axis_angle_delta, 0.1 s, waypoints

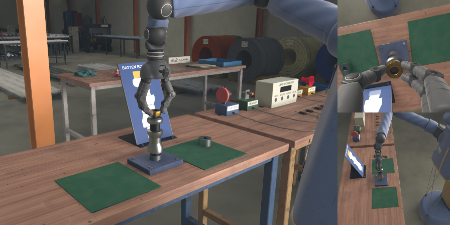R 757 -136 210, 1 -1 -100, 44 90 0, 33, tips 0 -28 176, 15 26 178, -15 27 177. Base. Camera -11 777 508, 59 -76 -25, -79 -61 1

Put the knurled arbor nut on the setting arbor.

position: 0.1 0.1 0.0; rotation: 0.00 0.01 -1.00 42.7; gripper: 1.8; thumb: 0.0 1.1 -0.3; index: 0.0 -0.8 -0.2; middle: 0.0 -0.7 -0.2
base: 0.0 0.0 0.0
